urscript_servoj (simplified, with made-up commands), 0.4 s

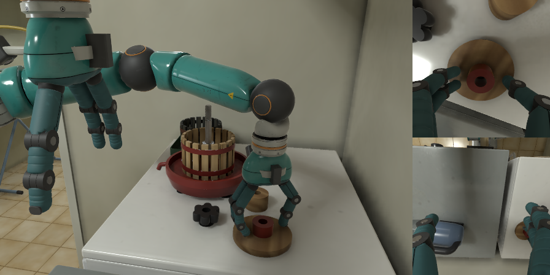R joints 147 56 -82 97 124 -98 -16, 435 -62 251, 0 0 -100, 0 100 0, 126, tips 0 -75 146, 12 74 147, -12 74 147. L joints 124 44 -98 54 -68 82 53, 659 156 37, 0 0 -100, 95 32 0, 62, tips 0 41 145, 12 -39 147, -12 -39 147. Torso joints 384. Base. Camera 605 -362 394, -10 93 -34, 99 10 0
right: servoj([2.5652, 0.9818, -1.4356, 1.6861, 2.1689, -1.7133, -0.2723])
right: rq_move(0)
right: set_thumb([0.000, -0.075, 0.146])
right: set_index([0.012, 0.074, 0.147])
right: set_middle([-0.012, 0.074, 0.147])
left: servoj([2.1646, 0.7661, -1.7149, 0.9487, -1.1947, 1.4360, 0.9188])
left: rq_move(129)
left: set_thumb([0.000, 0.041, 0.145])
left: set_index([0.012, -0.039, 0.147])
left: set_middle([-0.012, -0.039, 0.147])
set_torso([0.384])
set_base([0.000, 0.000, 0.0000])

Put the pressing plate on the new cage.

left: rq_move(190)
left: set_thumb([0.000, 0.024, 0.146])
left: set_index([0.012, -0.023, 0.147])
left: set_middle([-0.012, -0.023, 0.147])
